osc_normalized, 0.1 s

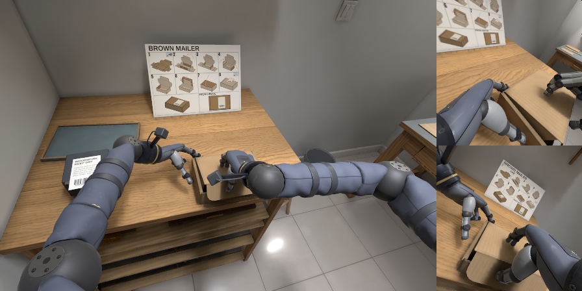R 583 22 929, 23 8 -97, 96 -15 22, 64, tips 14 2 125, 24 82 126, 6 81 125, -10 41 64, -21 39 58. L 657 106 889, -44 -62 -64, -87 46 15, 96, tips 15 10 124, 24 -105 124, 6 -104 125, -10 -40 66, -21 -39 60. Base. Camera 229 212 1437, 66 -28 -70, -29 -95 11

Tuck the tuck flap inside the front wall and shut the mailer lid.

[0.012, -0.002, 0.023, 0.001, 0.022, 0.017, 0.03, 0.000, 0.000, 0.000, 0.002, -0.009, 0.000, 0.000, 0.000, 0.000, 0.000, 0.000, 0.000, 0.000, 0.000, 0.000, 0.000, 0.000, 0.000, 0.000, 0.000, 0.000, -0.99, 0.000, 0.000, 0.000, 0.000, 0.000, 0.000, 0.000, 0.000, 0.000, 0.000, 0.000, 0.000, 0.000, 0.000, 0.000, 0.000, 0.000, 0.000]
